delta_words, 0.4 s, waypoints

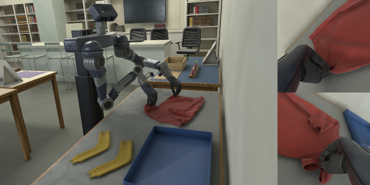R 63 546 1359, -1 100 0, 65 0 -76, 0, tips 15 44 124, 21 56 125, 4 52 125, -12 49 122, -27 51 110. L 256 567 1586, 1 100 0, -87 1 49, 0, tips 14 -39 125, 22 -51 126, 2 -50 126, -12 -47 121, -28 -49 109. Base. Camera 599, -2 32 95, 100 5 0

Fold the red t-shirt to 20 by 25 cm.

R right 35 up 29 near 21 ccw 10t504533482i499483493m501491496r500500500l500500500 L right 15 up 13 near 8 tipleft 1t506464481i497522489m503511494r500500500l501500500 B500500500
